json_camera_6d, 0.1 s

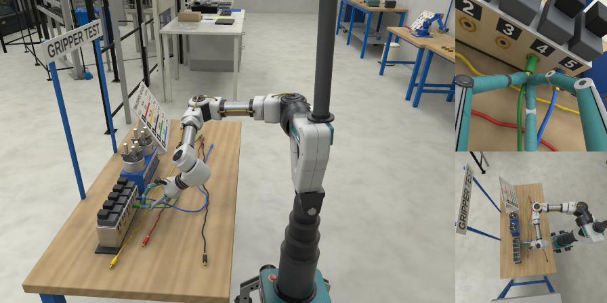R -327 208 1368, -76 46 45, 17 -54 83, 0, tips 0 -11 197, 1 -2 196, -5 2 199. Base. Camera 917, 1 -87 -49
{"arm": {"position": [-0.327, 0.208, 1.368], "rotation": [-0.626, -0.705, -0.333, 0.167, -0.538, 0.826], "gripper": 0.000, "thumb": [0.000, -0.011, 0.197], "index": [0.001, -0.002, 0.196], "middle": [-0.005, 0.002, 0.199]}, "base": [0.000, 0.000, 0.000]}

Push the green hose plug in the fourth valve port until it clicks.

{"arm": {"position": [-0.325, 0.209, 1.368], "rotation": [-0.631, -0.699, -0.336, 0.165, -0.544, 0.823], "gripper": 0.007, "thumb": [0.000, -0.003, 0.194], "index": [-0.012, -0.007, 0.191], "middle": [0.012, -0.006, 0.191]}, "base": [0.000, 0.000, 0.000]}
